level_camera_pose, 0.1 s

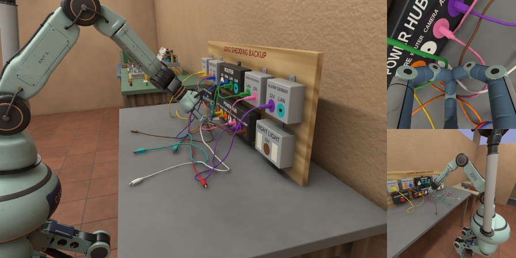R 59 342 1003, 73 68 -1, -66 70 -27, 2, tips 0 -6 131, 8 4 134, -10 4 134. Base. Camera 424, -1 35 93, 100 4 0
R515586501573568499434570473002t500500500i500500500m500500500 B500500500

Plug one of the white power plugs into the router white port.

R520588503574568501436571471000t500504497i488494491m511495492
